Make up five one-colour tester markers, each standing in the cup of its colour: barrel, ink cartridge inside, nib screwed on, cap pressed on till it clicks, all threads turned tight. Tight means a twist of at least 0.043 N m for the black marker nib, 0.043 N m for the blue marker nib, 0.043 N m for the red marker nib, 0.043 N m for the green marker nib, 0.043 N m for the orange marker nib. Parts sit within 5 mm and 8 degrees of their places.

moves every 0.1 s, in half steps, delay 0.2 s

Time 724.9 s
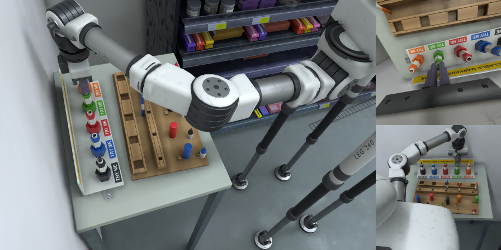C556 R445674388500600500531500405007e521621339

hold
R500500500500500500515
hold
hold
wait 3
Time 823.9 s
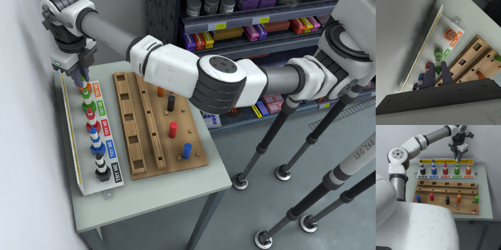C556 R445667388500600500547500588016e522610341

R500524500
R500516500
R500508500
hold
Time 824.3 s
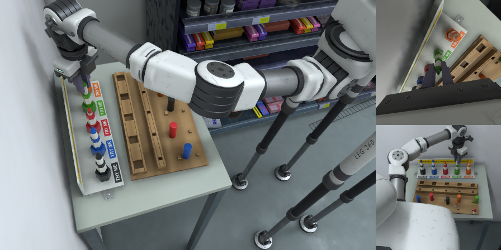C556 R445672387500600500547500588016e522612340

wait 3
R502506501
R504506501
R504504501
R504506501
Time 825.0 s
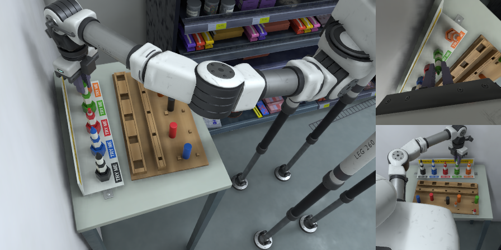C556 R445672388500600500547500588016e522612340

hold
hold
hold
R502504501
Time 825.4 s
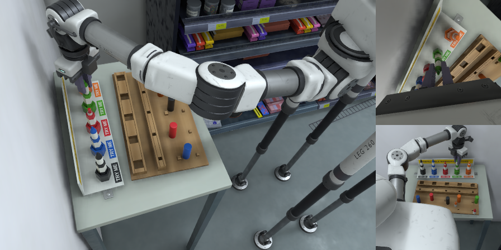C556 R445672388499600500547500588016e522612340

hold
R503504502
hold
hold
hold
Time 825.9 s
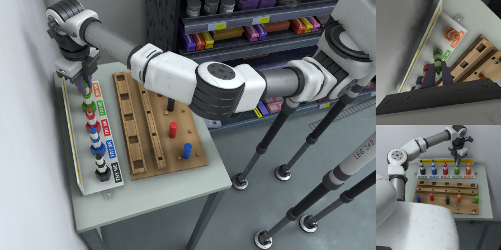C556 R446672388499600499547501588016e523612340

hold
R502502501501542498500
R502502501502586497500
R502502501502606497500
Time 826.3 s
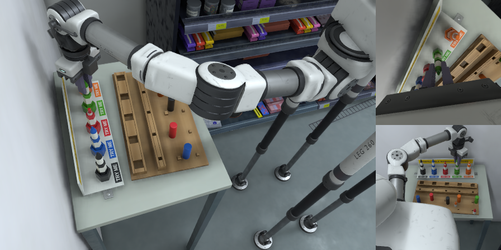C556 R446672388499600499549501587016e523612340

R500502503502608497500
R500502503502608497500
R500502503502608497500
R500502503502608497500
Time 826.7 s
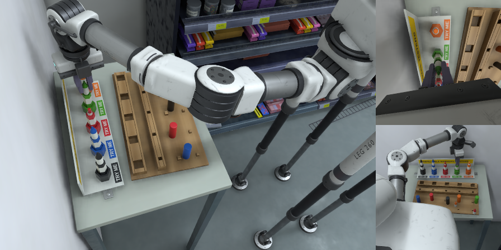C556 R445672387499600499595501531016e522615339

R499502502502610497500
R500502500501610498500
R500502500501608498500
R500502500501606498500
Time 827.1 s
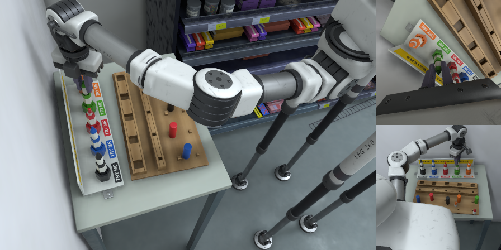C556 R445672388500600500589500454016e522617339

R500502500501606498500
R500502500501606498500
R498502499501606498500
R498502499501608498500
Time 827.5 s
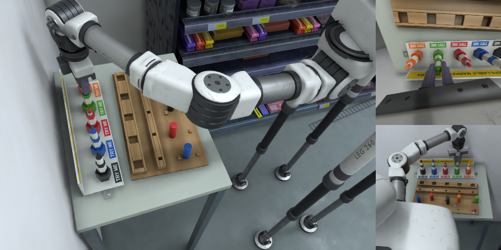C556 R445672388500600500532500405016e521619339

R498500499500600500510
R500500500500560500506
R500500500500512500500
R500500500500458500500
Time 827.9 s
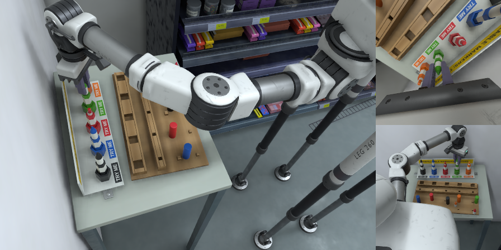C556 R445672387500600500461500408016e521620339

R500500500500416500500
R498500499499398502500
R498500499499394502500
R500500500500394500500
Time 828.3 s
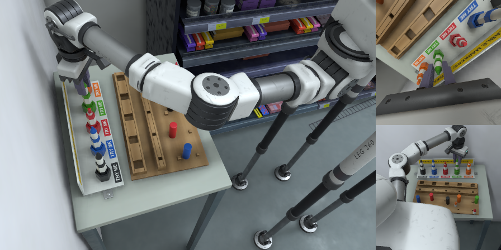C556 R445672387500600500497500400022e521619339

R500500500500394500500
R499500502499394502500
R499500502499394502500
R500500500500394500500
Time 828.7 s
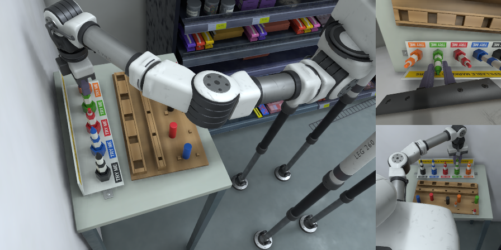C556 R445672387500600500567500426022e521618339

R501500498500394500500
R500500500500394500500
R500500500499396502500
R500500500499396502500
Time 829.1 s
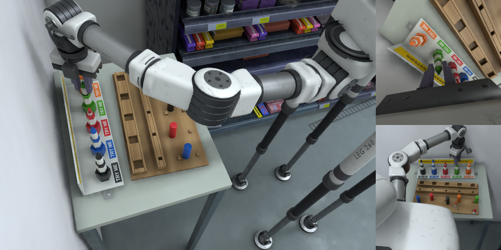C556 R445672387500600500600500494022e522616340

R500500500499394502500
R500500500500394500500
R500500500500402500500
R500500500500436500500
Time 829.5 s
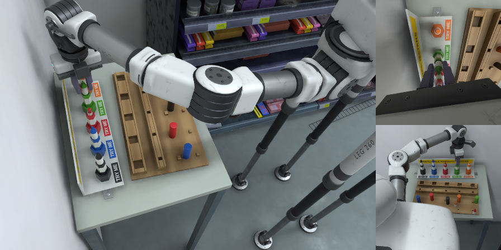C556 R445672387500600500576500565022e522614340

hold
hold
hold
R500500500500502500486
